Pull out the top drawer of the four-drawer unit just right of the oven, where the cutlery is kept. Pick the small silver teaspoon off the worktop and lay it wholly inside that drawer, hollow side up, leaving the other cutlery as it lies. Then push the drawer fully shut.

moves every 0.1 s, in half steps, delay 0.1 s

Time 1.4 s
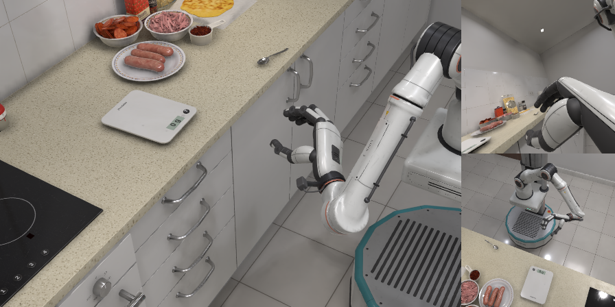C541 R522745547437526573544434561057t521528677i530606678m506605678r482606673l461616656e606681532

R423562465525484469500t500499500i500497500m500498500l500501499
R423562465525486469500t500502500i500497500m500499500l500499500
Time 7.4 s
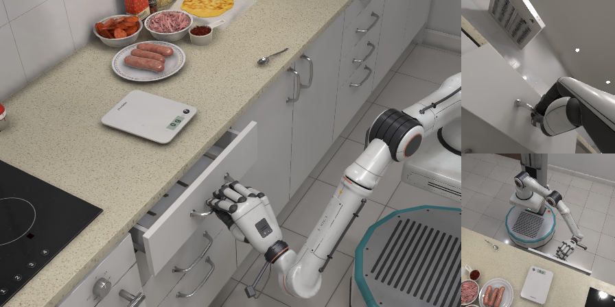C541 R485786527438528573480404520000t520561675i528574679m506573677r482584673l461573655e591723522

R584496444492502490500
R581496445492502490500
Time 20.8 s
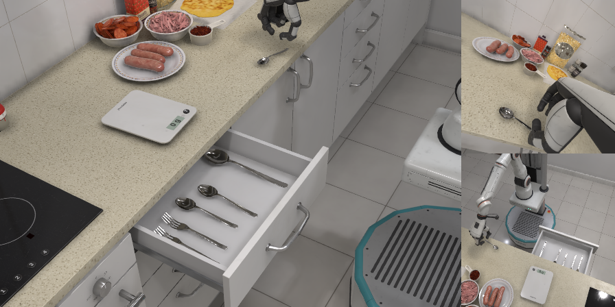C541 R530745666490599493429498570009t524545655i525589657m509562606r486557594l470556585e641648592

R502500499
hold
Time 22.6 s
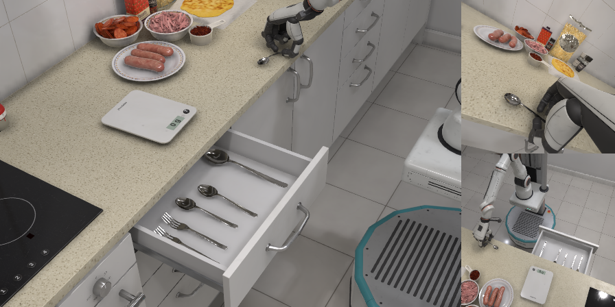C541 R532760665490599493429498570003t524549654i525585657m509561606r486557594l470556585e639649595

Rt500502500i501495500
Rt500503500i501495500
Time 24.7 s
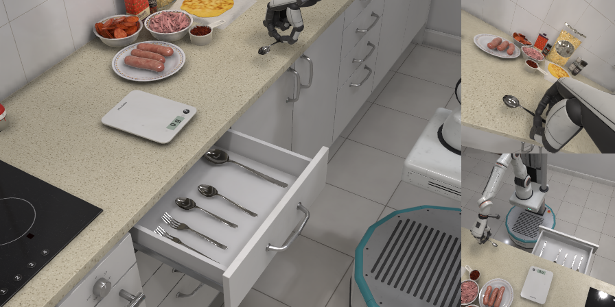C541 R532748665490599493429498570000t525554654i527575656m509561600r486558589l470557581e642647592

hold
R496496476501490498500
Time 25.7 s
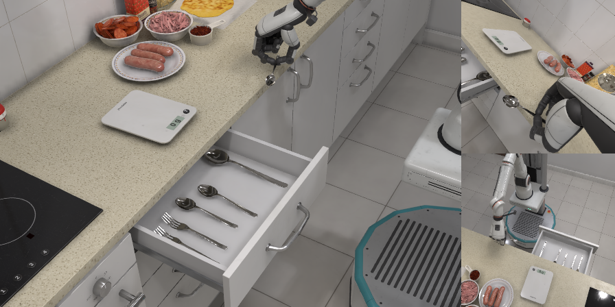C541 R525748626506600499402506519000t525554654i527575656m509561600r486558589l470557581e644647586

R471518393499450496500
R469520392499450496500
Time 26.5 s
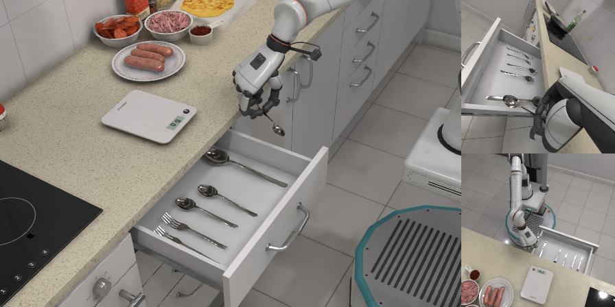C541 R512759581508599510418513444000t525554654i527575656m509561600r486558589l470557581e626651584

R471540401494446500500
R468548411488452499500
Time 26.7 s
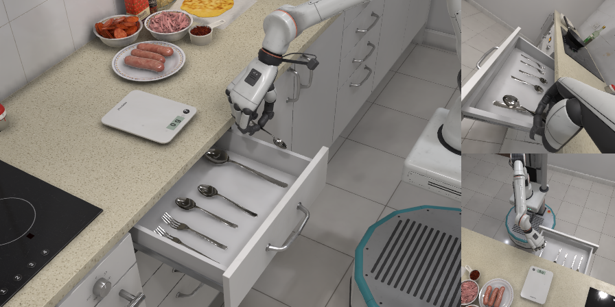C541 R509763570506599511431512428000t525554654i527575656m509561600r486558589l470557581e619654583

R466556418483458495500
R464566426477464494500
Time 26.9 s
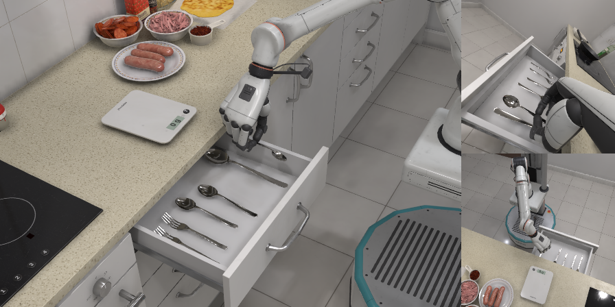C541 R505769560507599507444510417000t525554654i527575656m509561600r486558589l470557581e610660582

R463572436472470495500
R476578458478482496500
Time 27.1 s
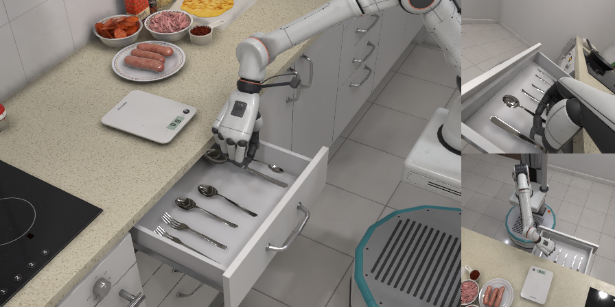C541 R502777553509600499455504411000t525554654i527575656m509561600r486558589l470557581e599667582

R487580478486490498500
R496568493
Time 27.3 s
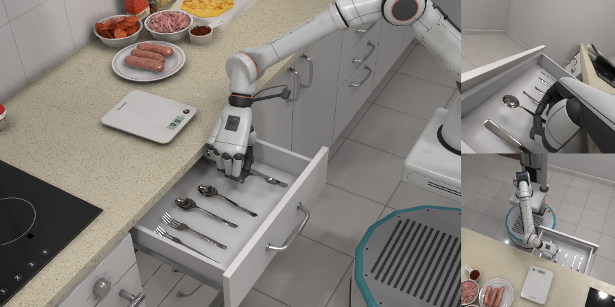C541 R500786549511599495459500409000t525554654i527575656m509561600r486558589l470557581e593673582

R500556500
R501538502
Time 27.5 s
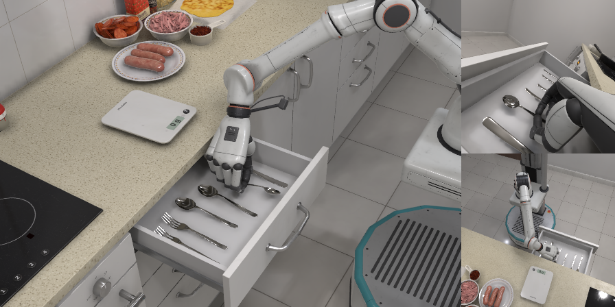C541 R500792549511599494459499409000t525554654i527575656m509561600r486558589l470557581e591676582

R501522502
R501510502
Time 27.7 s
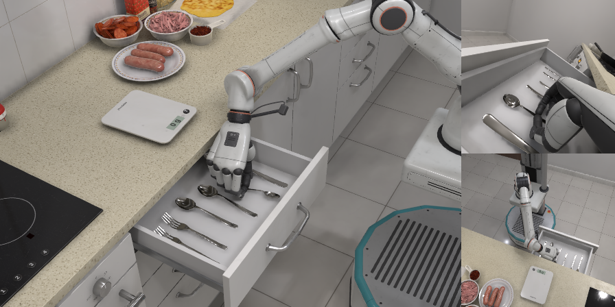C541 R500794549511599494459499409000t525554653i527575656m509561600r486558589l470557581e590677582

hold
hold
Rt500502500i500499500
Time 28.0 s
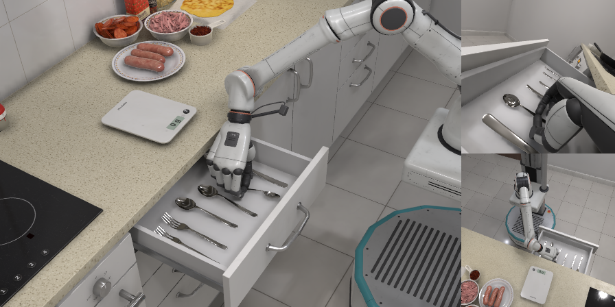C541 R500794549510599493459498409000t526554653i527575656m509561600r486558589l470557581e590677582

Rt499500500i500499500
Rt500499500i500501500
Rt500498500i500502500
Rt500497500i500503500
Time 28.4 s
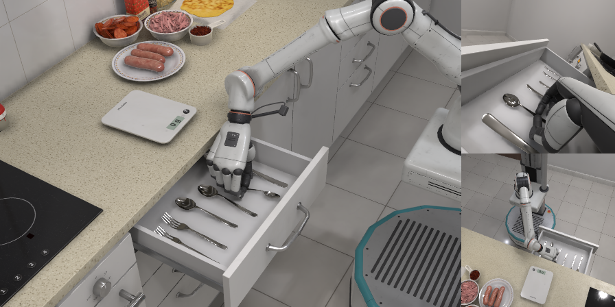C541 R499795549510599494459498409000t526553653i527576655m509561600r486558589l470557581e590677582

Rt500497501i500503501
Rt499494502i498509502m500500502r500500502l500500501
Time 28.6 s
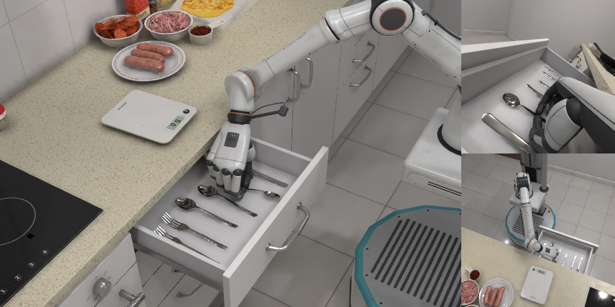C541 R499795549510599494459498409000t526552652i527577654m509561600r486558589l470557581e590677583

Rt499493502i498511502m500500503r500500503l500500502
Rt498492503i497511503m500500503
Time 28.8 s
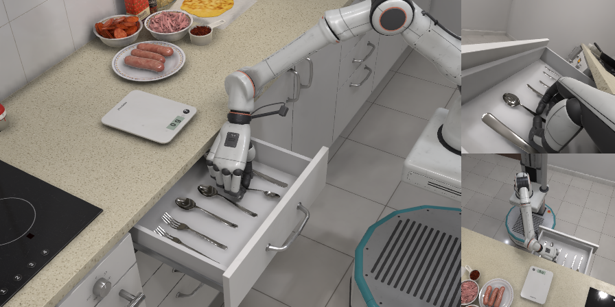C541 R499795549510599493459498409000t525550653i527580655m509561601r486558590l469557581e590677583

Rt499493503i498508502m500500503r500499502l500499502
Rt499493503i498506502m500500503r500499502
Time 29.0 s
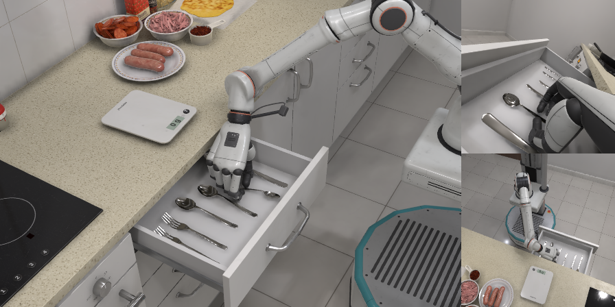C541 R499795549510599493459498409005t525547653i525586655m509561603r486558592l469556583e590677583

Rt499494503i498505502l501499501
Rt500500502i500502501l501500501
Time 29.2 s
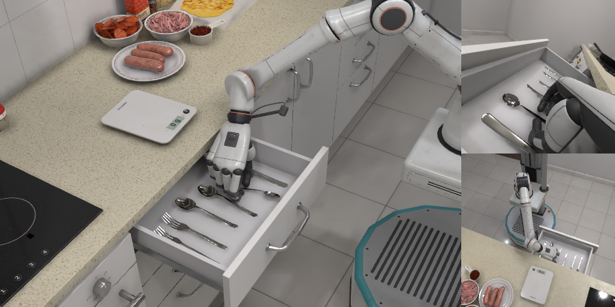C541 R499795549510599493459498409008t524545654i525588656m509561605r486557594l470555584e590677582

Rt500506500i500497500m500500499r500500499l501500499
Rt501510498i501492498m500500496r500500496l501501497
Rt501514495i502488495m500499495l501501496
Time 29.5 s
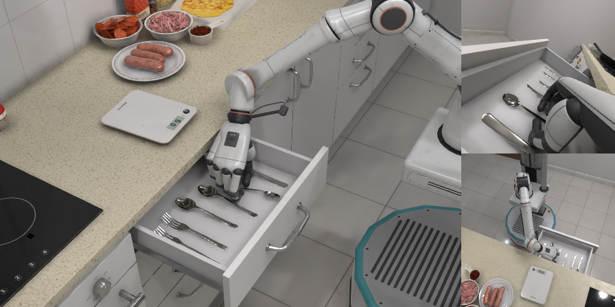C541 R499795549510599494459498409004t524549654i525587656m509561605r486557593l470556584e590677583

Rm500500495r500500496l501501496
R504490499t500504499i500497499m500500495r500500496l501501497
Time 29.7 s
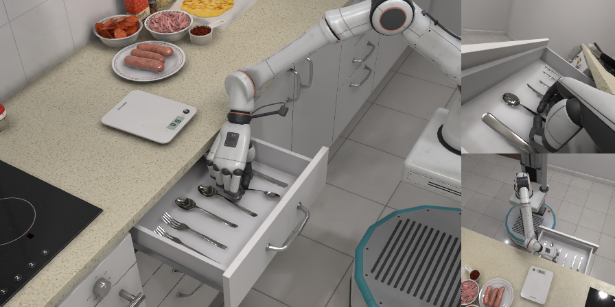C541 R499795549510599494459498409000t525555652i526581654m509561602r486557591l470556581e590677583

R504466499t500498502i500502502m500500495r500500496l500501497
R505442489501506504500t500493503i499506503m500500496r500501496l500501497
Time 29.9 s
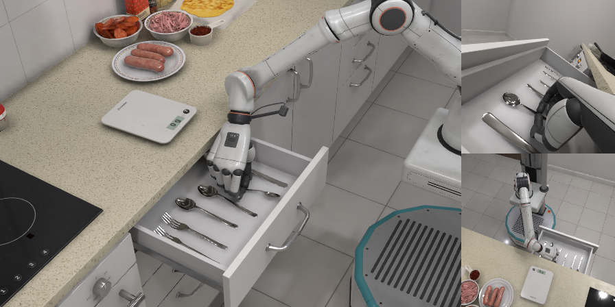C541 R500794549510599494459498409000t525557651i526579653m509561598r486557588l470557579e591676582

R506426469505516514500i499506503m500501497
R512424447507526521500t499494502i499503502m499501510r499500508l501498507
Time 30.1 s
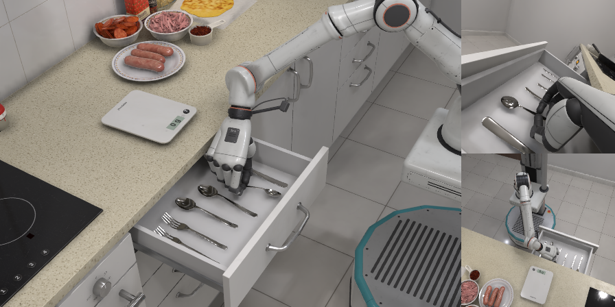C541 R500787547507600494456498410000t525553653i526583655m509561595r486557585l470558577e597670581

R519424437508534525500m499500509
R527430439504538524500m500500504
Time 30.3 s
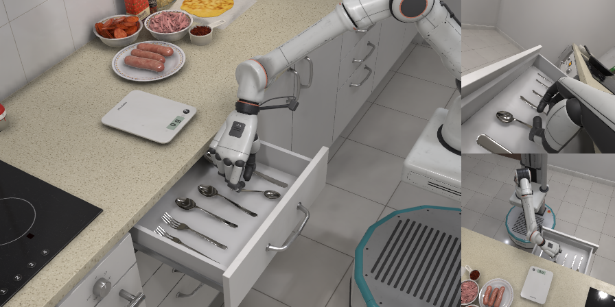C541 R501779541499600496446496416002t525550654i525585657m509561600r486557590l470556581e607661577

R535432441500544525500t500499500m500501503l500500502
R537440446496548522500
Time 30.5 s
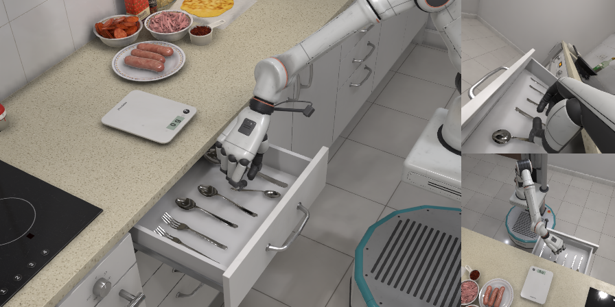C541 R503772535490599498434492425003t524549654i525585657m509561602r486557594l470556584e619655574

R541450449491550518500
R539458448489550518500m500500501
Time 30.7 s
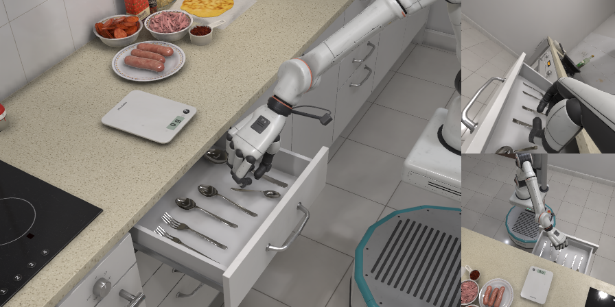C541 R507766529482598499422485439004t524548654i525585657m509562605r486557594l470556584e629650573

R537468448488550515500
R534480449490548514500
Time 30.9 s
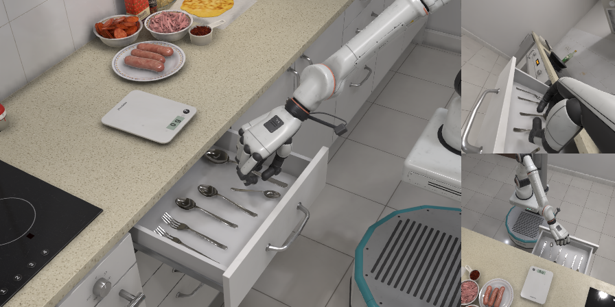C541 R510761524476597499413478456004t524548654i525585657m509562605r486557594l470556584e636648571

R530490450492544512500
R528496450497540512500
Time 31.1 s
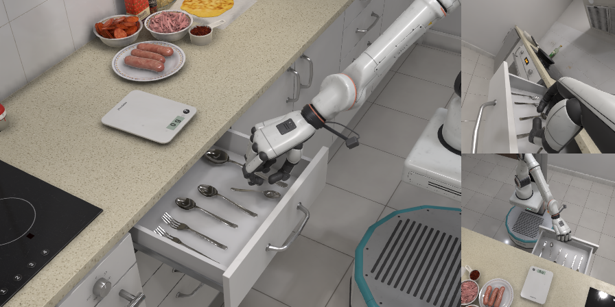C541 R513760520472596499409473469004t524548654i525585657m509562605r486557594l470556584e638648570

R528502450501538513500
R530508450503536513500
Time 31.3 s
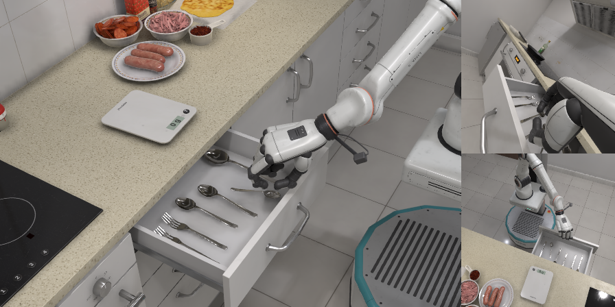C541 R516759515468595502406469485004t524548654i525585657m509562605r486557594l470556584e639648568

R535512447504536516500
R539524446506536516500
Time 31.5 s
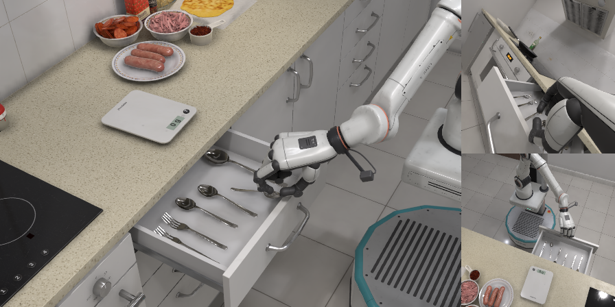C541 R520760509463592509407463501004t524548654i525585657m509562605r486557594l470556584e637650560

R542536443505536518500
R546554444505536518500
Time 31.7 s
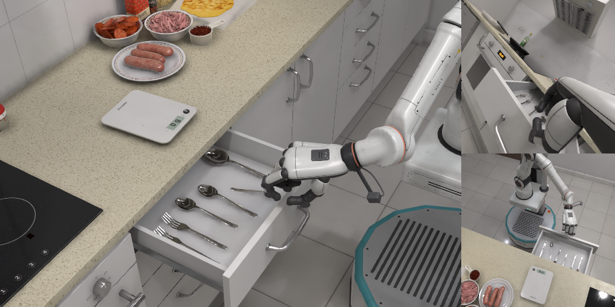C541 R524763504458590516411456513004t524548654i525585657m509562605r486557594l470556584e634654551

R551576450505536518500
R552594460504536518500
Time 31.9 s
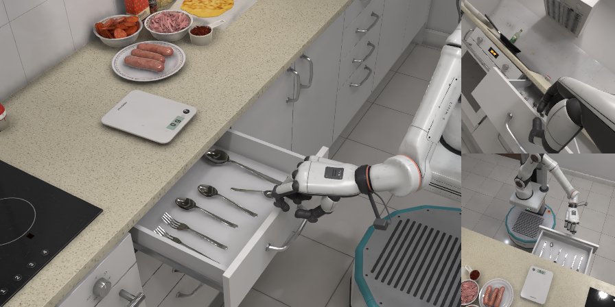C541 R529768498455586523417450524004t524548654i525585657m509562605r486557594l470556584e630660539

R549602472502532517500
R545602485500528515500
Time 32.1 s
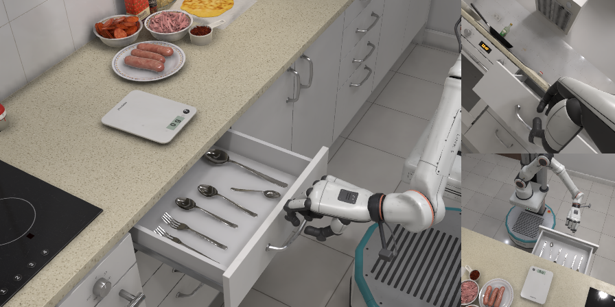C541 R535778495452582530425444534004t524548654i525585657m509562605r486557594l470556584e628669527

R541600493501526513500
R534586497499520510500
